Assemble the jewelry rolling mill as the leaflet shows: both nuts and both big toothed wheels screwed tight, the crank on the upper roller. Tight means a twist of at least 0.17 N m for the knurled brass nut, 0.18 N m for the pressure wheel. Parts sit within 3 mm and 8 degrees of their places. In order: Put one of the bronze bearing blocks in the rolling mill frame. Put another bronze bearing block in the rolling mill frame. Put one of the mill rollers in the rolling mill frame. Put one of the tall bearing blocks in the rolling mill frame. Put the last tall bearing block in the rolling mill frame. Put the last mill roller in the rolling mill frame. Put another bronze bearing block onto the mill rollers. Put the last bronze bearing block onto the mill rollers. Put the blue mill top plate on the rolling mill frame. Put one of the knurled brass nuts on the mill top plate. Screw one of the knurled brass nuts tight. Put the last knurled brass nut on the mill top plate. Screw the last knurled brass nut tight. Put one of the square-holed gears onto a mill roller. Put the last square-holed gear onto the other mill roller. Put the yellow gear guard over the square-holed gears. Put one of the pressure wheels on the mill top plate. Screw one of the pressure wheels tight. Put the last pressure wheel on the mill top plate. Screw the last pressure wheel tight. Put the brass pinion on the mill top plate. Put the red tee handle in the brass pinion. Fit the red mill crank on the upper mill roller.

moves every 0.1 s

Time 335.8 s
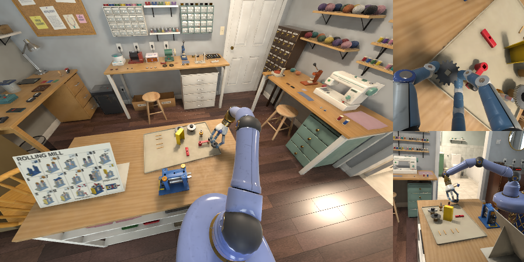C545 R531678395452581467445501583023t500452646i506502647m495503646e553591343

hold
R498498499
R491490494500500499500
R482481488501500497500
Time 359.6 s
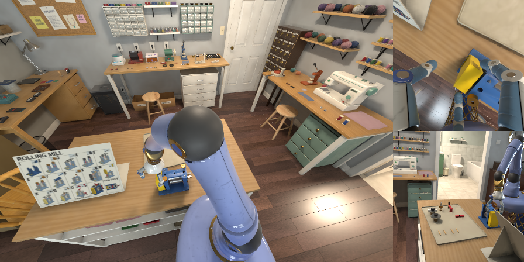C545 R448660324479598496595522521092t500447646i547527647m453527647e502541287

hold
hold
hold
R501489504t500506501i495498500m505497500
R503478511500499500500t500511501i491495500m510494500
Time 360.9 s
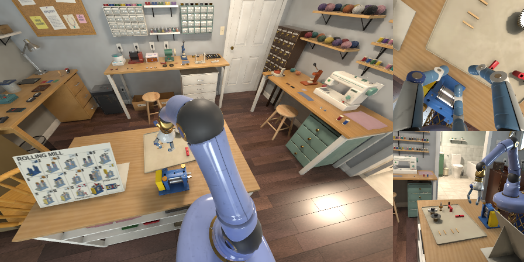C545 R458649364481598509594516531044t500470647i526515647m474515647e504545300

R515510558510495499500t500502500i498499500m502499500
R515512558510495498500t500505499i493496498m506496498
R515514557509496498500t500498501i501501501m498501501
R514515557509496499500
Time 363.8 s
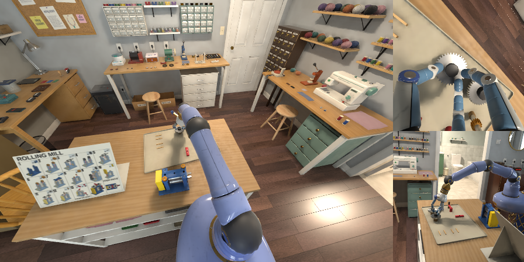C545 R471678432483593533589500546030t500459647i512507647m488507646e503590338

R497511503
R498505501
hold
Rm499500502
Rm498501503
Rt500503500i497499500m500499501
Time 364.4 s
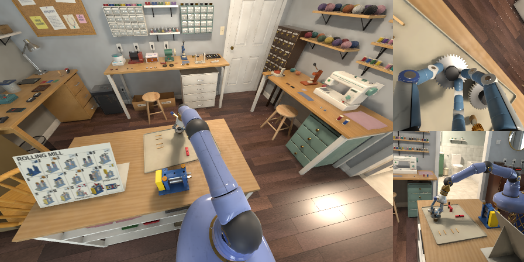C545 R471679433483593533589500546029t500459647i512507647m490506646e502592339

Rt500505500i495497500m504498500
Rt500505500m504497500
Rt500505500i495497500
Rt500505500i495497500m498500501
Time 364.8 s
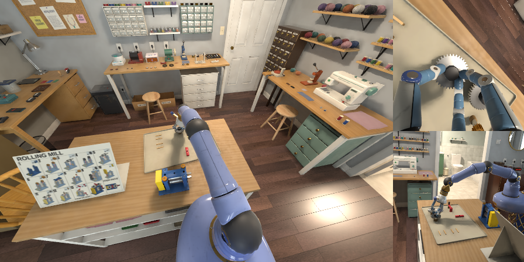C545 R471680433483593533589500546021t500463647i508505647m493505647e503593339

Rt500505499i494496496m505497497
Rt500514496i484490488m516490489
Rt500522491i475485478m525484479
Rt500524490i473484476m527484477
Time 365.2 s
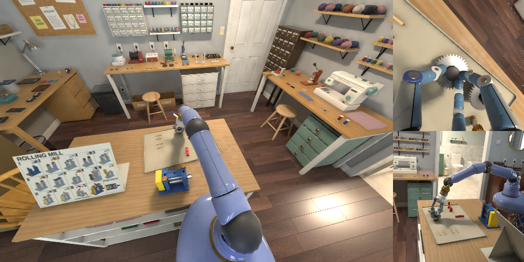C545 R471680433483593533589500546016t500466646i506504646m494504646e503593339

Rt500521492i477486481m523485481
Rt500516494i482488486m518488486
Rt500516495
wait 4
R500487500
R500475500
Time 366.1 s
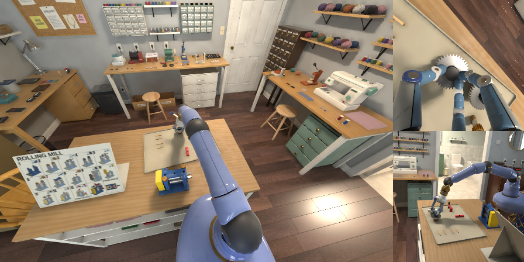C546 R471678433483593533589500546017t500465646i506504646m494504646e503592338

R500469500t500518494i481488485m520488485
R499472500t500521492i479486482m522486482
R500482500t500523492i476485480m524485480
R500492500t500524491i475484479m525484478
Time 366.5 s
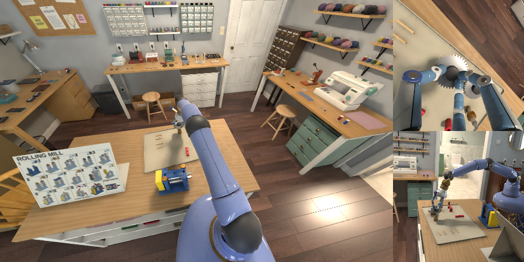C545 R471668433483593533589499546016t500465646i506504646m495504645e503586337

hold
hold
R501492494
R502485488
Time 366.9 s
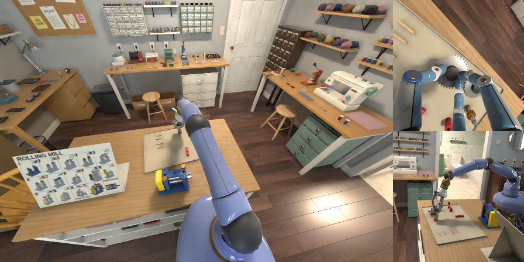C545 R471667433483593533589499546016t500466646i506504646m495504645e503585336

R503480478499496500500
R504480469498492499500
R506480464498489498500
R506482462498488497500
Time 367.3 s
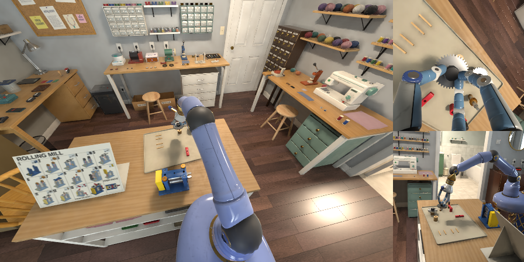C545 R472659422482593531585499553016t500466646i506504646m495504645e505569328

R506484461498486497500
R506485460497484497500
R507485461497483498500
R506486461497482498500
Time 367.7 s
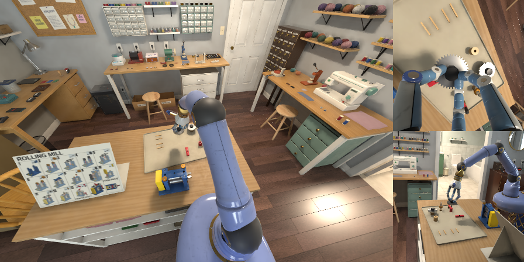C545 R475653405479595525571497570016t500466646i506504646m495504645e511556319

R506487461497482498500
R506488462498482498500i476484479
R506489463498482499500
R506490462498482500500
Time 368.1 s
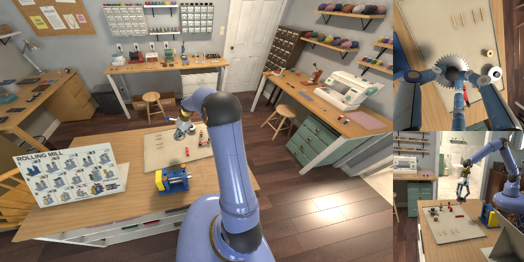C545 R477647387476596516547498588016t500466646i506504646m495504645e518547310

R506490462498482500500
R506491462498481500500
R506492461498481500500
R506492460498482501500
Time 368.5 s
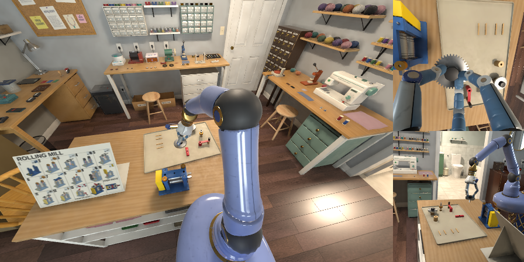C545 R480644372473596508525499597016t500466646i506504646m495504645e524541301

R506492459498483501500i477483480
R506494459498483501500
R506496458499485501500
R507498459499486502500
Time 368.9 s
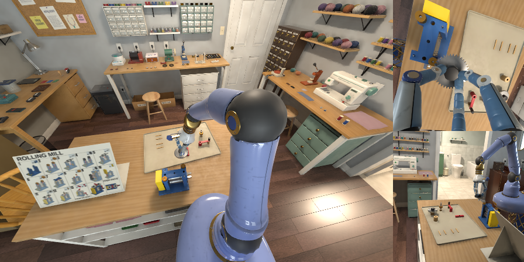C545 R482642352470595500498500600016t500465646i506504646m495504645e528535290

R506502460499488502500
R506507463499490501500
R504511473499494501500
R503513484
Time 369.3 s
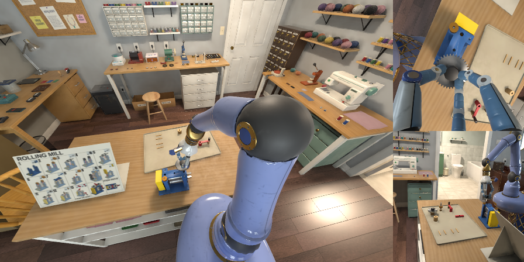C545 R485644337468595495484500599016t500465646i506504646m495504645e529533282

R501508494
R500502498
hold
hold
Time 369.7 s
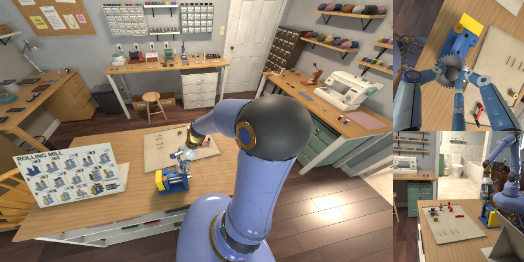C545 R485647335468595494484500599016t500465646i506504646m495504645e529533283

hold
R501502500499500498500
R501504500498500497500
R500503500
